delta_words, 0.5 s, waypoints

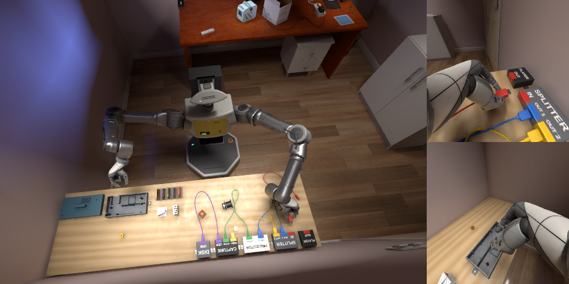R -556 1092 287, 20 82 -53, -94 0 -35, 12, tips 15 31 134, 16 71 136, 7 47 80, -11 44 71. L 417 1255 125, 5 81 -58, -99 -2 -12, 6, tips 16 -36 134, 17 -67 135, 7 -49 67, -11 -47 60. Base. Camera 1335, -3 89 45, 100 3 0

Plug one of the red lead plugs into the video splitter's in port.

R right 0 tipaway 0 close 1t500500500i500500500m500500500r500500499 L right 1 down 45 near 41 tipaway 0 close 6t506476491i504523491m500500500r500500500 B500500500
